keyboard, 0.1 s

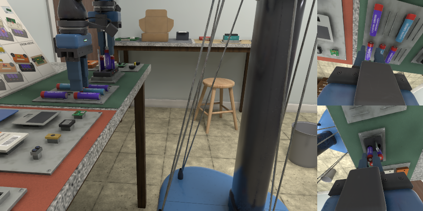R -171 104 804, 0 100 0, -100 0 10, 17. L -198 157 580, 0 100 -1, 9 1 100, 28. Base. Camera 1001, 0 35 94, 100 0 0

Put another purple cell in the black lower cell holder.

R> x4
